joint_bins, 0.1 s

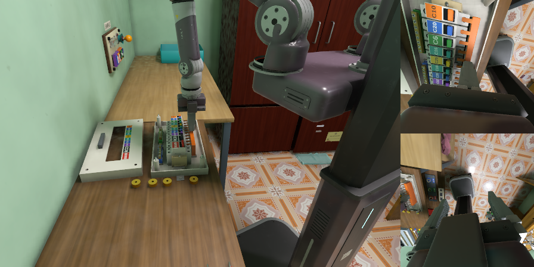R joints -8 11 5 117 0 47 8, 388 -144 370, 0 0 -100, 0 -100 0, 94. L joints 25 51 20 118 0 -9 135, 309 304 74, -1 0 -100, -35 -94 1, 0. Torso joints 829. Base. Camera -372 630 502, 75 -40 -52, -46 -89 2

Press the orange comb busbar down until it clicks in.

128 128 128 128 128 128 128 255 128 130 129 126 128 127 128 1 128 128 128 128
